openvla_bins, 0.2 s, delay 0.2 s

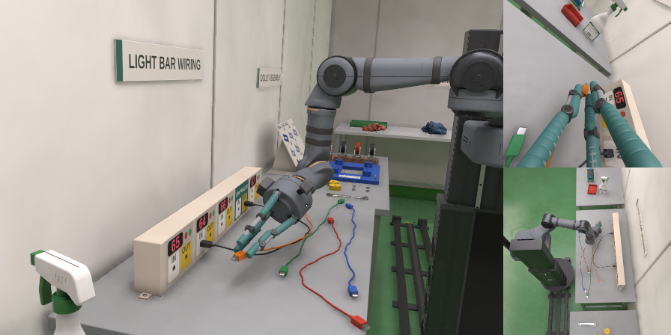R -14 162 934, -57 51 -64, -19 -84 -51, 20. Base. Camera 442, 4 -98 -21

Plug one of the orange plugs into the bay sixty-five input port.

121 128 125 127 158 134 19 128 128 128
